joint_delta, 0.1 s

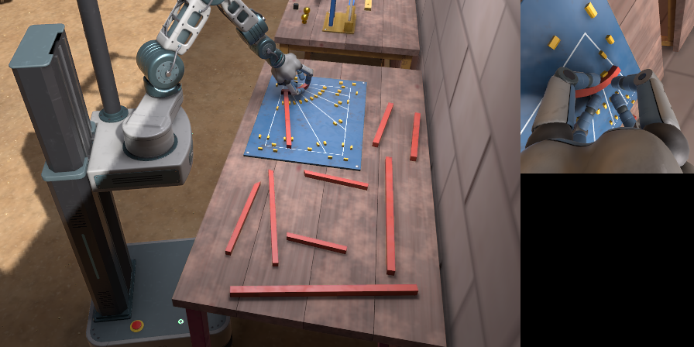R joints -74 51 32 118 -2 -11 42, 574 377 43, 59 30 -75, 79 -40 47, 33, tips 0 -29 157, 22 0 155, 0 22 155, -29 0 157. Torso joints 576. Base. Camera 242 -1156 980, 9 74 -66, 99 -12 0

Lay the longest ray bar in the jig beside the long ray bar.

R496503467509507524510507t500500501i507500502m500507502r499500501 B500500500
